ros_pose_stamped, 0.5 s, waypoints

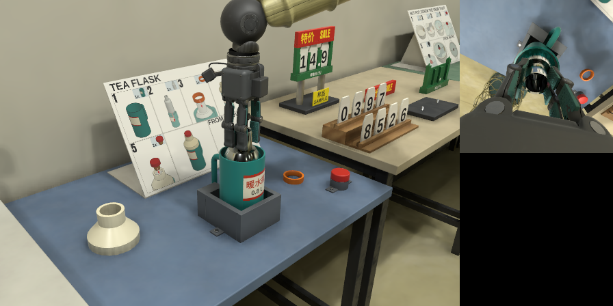R 689 -219 207, -1 0 -100, 0 -100 0, 39. Camera 270 486 546, 49 -77 -42, -84 -54 0
pose: {position: {x: 0.6886, y: -0.2187, z: 0.2074}, orientation: {x: -1.000, y: -0.001, z: 0.003, w: 0.001}}
gripper: {position: 0.0389}

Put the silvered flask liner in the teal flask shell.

pose: {position: {x: 0.6882, y: -0.2185, z: 0.2064}, orientation: {x: -1.000, y: 0.000, z: 0.000, w: 0.000}}
gripper: {position: 0.0291}
